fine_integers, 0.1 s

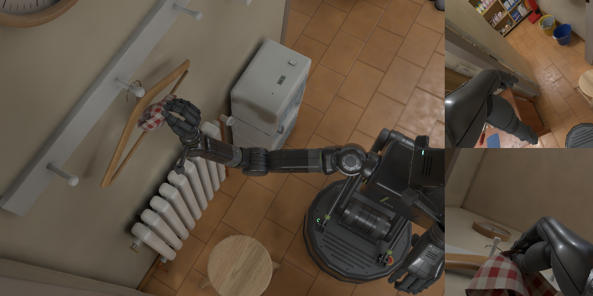R 342 -708 1433, 14 -63 76, -16 74 65, 0, tips 15 37 124, 21 49 125, 3 46 125, -13 47 122, -28 49 109. L 359 -27 1393, -9 0 -100, -100 0 9, 96, tips 15 12 123, 21 -106 124, 4 -106 125, -13 -107 122, -28 -104 102. Camera 661 -285 2447, -28 -22 -93, -52 85 -5
34236,-70799,143256,7009,744,2061,0,1542,3744,12414,2143,4925,12533,257,4596,12455,-1273,4658,12184,-2766,4917,10902,35947,-2688,139306,21756,-21752,-952,9600,1503,1195,12310,2112,-10564,12424,400,-10617,12530,-1257,-10692,12153,-2816,-10435,10223

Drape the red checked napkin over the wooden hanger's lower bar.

35189,-70498,143095,7128,272,716,0,1842,6550,11114,1898,3219,11729,458,3933,12076,-1272,4732,12183,-2757,4914,10902,35939,-2707,139305,21756,-21751,-951,9600,1503,1195,12310,2111,-10564,12424,400,-10617,12531,-1257,-10692,12153,-2816,-10435,10223
